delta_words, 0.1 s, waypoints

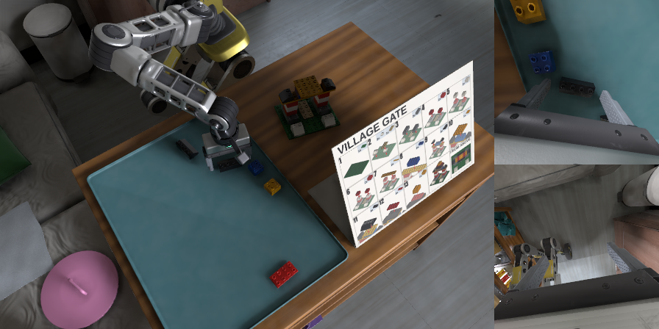R -697 848 1261, 0 100 0, -56 0 83, 110. L -86 923 556, 0 100 0, -96 0 -29, 94. Base. Camera 1735, -4 86 51, 100 4 0

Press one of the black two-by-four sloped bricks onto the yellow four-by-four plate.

R right 0 tipaway 0 L down 11 tipaway 0 B500500500
